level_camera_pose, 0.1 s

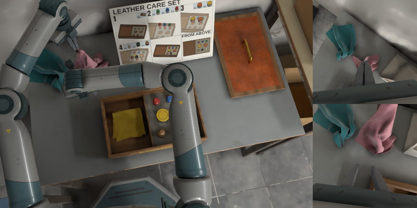R -275 1201 416, -5 98 17, 95 0 30, 44. L -319 1093 581, 0 100 0, 58 0 81, 2. Base. Camera 1264, 1 95 30, 100 -1 0
R431800354495598517595500530044 L420773395500600500558500581002 B500500500

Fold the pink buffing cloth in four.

L420773395500600500558500581001
